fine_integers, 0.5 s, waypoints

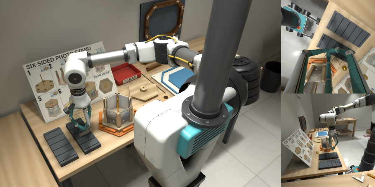R 502 28 103, -3 0 -100, 100 -5 -3, 0, tips 0 -5 199, 4 4 199, -4 4 199. Camera -220 324 937, 59 -49 -64, -62 -78 3
50156,2774,10317,-22617,-21497,299,0,0,-536,19912,407,411,19907,-438,420,19905

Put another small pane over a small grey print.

50815,-2579,21218,-26200,-17422,700,1743,0,1153,19242,-1480,-941,18933,1394,-891,18950
